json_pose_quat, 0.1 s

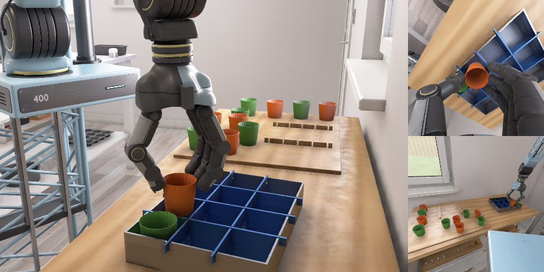R 651 -59 106, 1 2 -100, 39 92 2, 49, tips 0 -35 176, 30 33 178, 0 37 178, -30 33 178. Camera 1111 -466 356, -67 68 -29, 71 70 0
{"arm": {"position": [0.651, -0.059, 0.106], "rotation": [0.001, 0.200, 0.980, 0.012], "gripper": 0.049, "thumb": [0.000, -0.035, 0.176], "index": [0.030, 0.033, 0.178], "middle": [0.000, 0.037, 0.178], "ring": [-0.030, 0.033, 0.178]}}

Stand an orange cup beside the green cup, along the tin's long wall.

{"arm": {"position": [0.650, -0.058, 0.083], "rotation": [0.002, 0.200, 0.980, 0.012], "gripper": 0.034, "thumb": [0.000, -0.032, 0.175], "middle": [0.000, 0.033, 0.178]}}
